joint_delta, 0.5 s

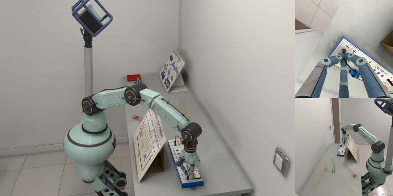R joints 46 54 54 6 69 -145, 443 -471 83, -3 3 -100, -13 99 3, 0, tips 0 -7 148, 6 5 149, -7 4 147. Torso joints 279. Base. Camera 150 -1453 1054, 9 88 -47, 99 -13 -4

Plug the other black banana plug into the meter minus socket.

R500500499500500500506t500496500i503501500m497502500 B500500500
